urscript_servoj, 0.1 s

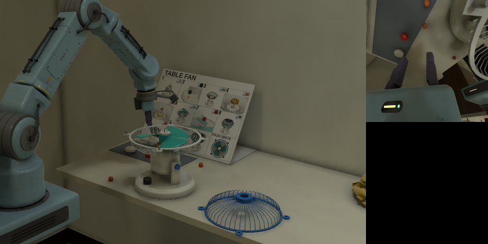R joints -10 42 -10 93 -9 48 -149, 628 22 157, 7 -7 -99, -68 -73 1, 41. Torso joints 542. Camera -748 -1129 735, 77 56 -30, 60 -80 2
servoj([-0.1768, 0.7362, -0.1704, 1.6252, -0.1658, 0.8416, -2.5939])
rq_move(108)
set_torso([0.542])

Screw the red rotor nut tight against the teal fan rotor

servoj([-0.1607, 0.8562, -0.1220, 1.5157, -0.1470, 0.8580, -2.5957])
